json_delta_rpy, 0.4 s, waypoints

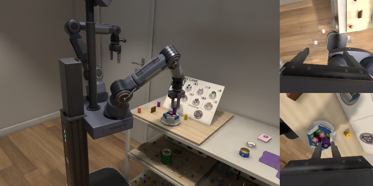R 507 -195 137, 0 -1 -100, 96 -28 0, 29. L 270 268 400, 0 0 -100, 0 -100 0, 110. Base. Camera -514 -1208 776, 53 76 -36, 83 -56 4

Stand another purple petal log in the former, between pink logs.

{"right": {"position": {"x": 0.2, "y": -0.4, "z": -6.8}, "rotation": {"roll": 0.7, "pitch": -0.1, "yaw": 0.3}, "grip": 0.22}, "left": {"position": {"x": 0.0, "y": -0.3, "z": 0.1}, "rotation": {"roll": 0.1, "pitch": -0.1, "yaw": 0.0}}}
